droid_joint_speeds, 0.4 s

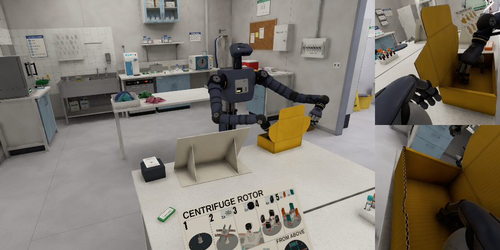R joints 44 18 -53 79 58 -61 -18, 565 -3 17, -4 5 -100, 51 86 2, 84, tips 15 -4 124, 21 96 125, 4 94 125, -13 97 121, -27 95 107. L joints 41 45 -28 74 101 -75 -34, 571 260 133, -18 -44 -88, -69 69 -20, 44, tips 15 -17 124, 21 -77 125, 4 -77 125, -13 -77 122, -28 -79 109. Torso joints 724. Base. Camera 1778 -1067 726, -89 31 -34, 34 94 -5

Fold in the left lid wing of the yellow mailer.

[0.00, 0.00, 0.00, 0.00, 0.00, 0.00, 0.00, 0.14, 0.000, 0.006, 0.002, 0.000, 0.000, 0.000, 0.000, 0.003, 0.001, 0.000, 0.000, 0.000, 0.000, 0.000, 0.000, 0.06, -0.08, 0.02, -0.29, 0.08, 0.24, 0.38, 0.47, 0.000, 0.003, 0.000, 0.000, -0.009, 0.000, 0.000, -0.005, 0.000, 0.000, -0.004, 0.000, 0.000, -0.005, 0.000, -0.002, 0.000, 0.000, 0.000]
